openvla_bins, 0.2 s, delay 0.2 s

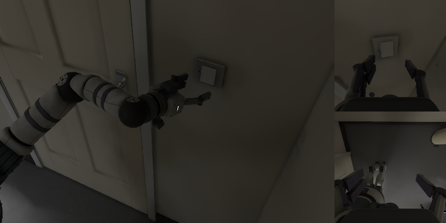R -390 448 482, -1 69 73, -43 65 -62, 120. L 75 -64 875, 66 -29 69, 72 51 -47, 76. Camera 1788, 1 -69 -73

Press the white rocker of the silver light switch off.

128 128 128 128 128 128 255 120 137 120 128 128 128 254
